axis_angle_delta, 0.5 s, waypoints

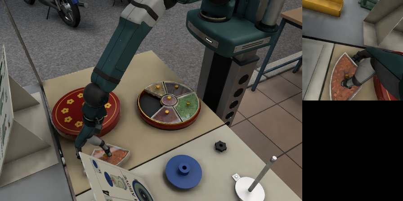R 687 270 35, -26 39 -88, 86 -33 -40, 68, tips 15 5 125, 23 90 126, 7 85 125. Base. Camera 700 705 701, -31 -64 -70, -90 44 1

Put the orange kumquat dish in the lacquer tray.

position: 0.2 0.8 0.0; rotation: -0.31 0.07 0.95 20.4; gripper: 5.2; thumb: 0.0 0.6 0.0; index: 0.0 -0.3 0.0; middle: 0.0 -0.5 0.0
